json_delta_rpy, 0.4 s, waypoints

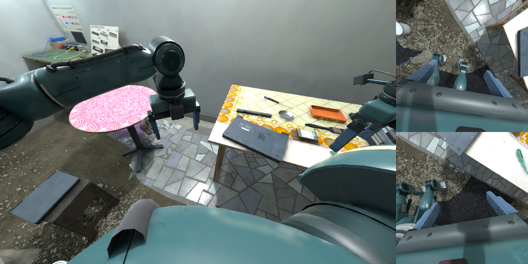R 190 -502 297, 0 -1 -100, 0 -100 1, 110. L 410 -71 278, 0 0 -100, 0 -100 0, 110. Base. Head -20 45. Camera 105 -27 570, 67 -24 -71, -34 -94 0

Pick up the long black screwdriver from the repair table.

{"right": {"position": {"x": 0.4, "y": -0.4, "z": -0.3}}, "left": {"position": {"x": 0.5, "y": -0.6, "z": -0.5}, "rotation": {"roll": 0.1, "pitch": 0.0, "yaw": 0.0}}, "base": {"forward": -9.7, "left": -65.7, "turn_left": 6.8}}
